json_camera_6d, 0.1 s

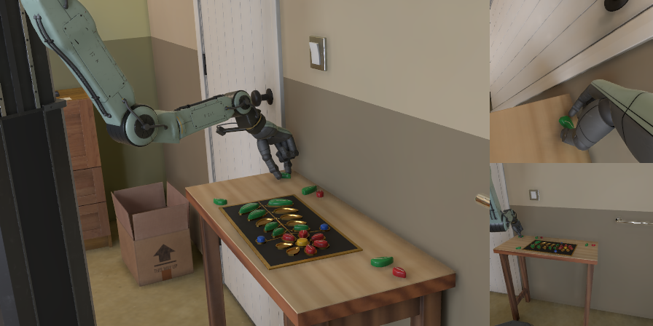R 112 23 1825, 33 94 7, 60 -27 75, 17, tips 20 31 148, 20 81 150, 8 53 90, -14 49 79. Base. Camera 575, -7 -96 -29
{"arm": {"position": [0.112, 0.023, 1.825], "rotation": [-0.723, 0.208, 0.659, 0.605, -0.271, 0.749], "gripper": 0.017, "thumb": [0.020, 0.031, 0.148], "index": [0.020, 0.081, 0.150], "middle": [0.008, 0.053, 0.090], "ring": [-0.014, 0.049, 0.079]}, "base": [0.000, 0.000, 0.000]}

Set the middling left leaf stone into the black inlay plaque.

{"arm": {"position": [0.112, 0.024, 1.825], "rotation": [-0.724, 0.208, 0.658, 0.604, -0.269, 0.750], "gripper": 0.016, "thumb": [0.019, 0.033, 0.149], "index": [0.020, 0.080, 0.150], "middle": [0.008, 0.053, 0.090], "ring": [-0.014, 0.049, 0.079]}, "base": [0.000, 0.000, 0.000]}
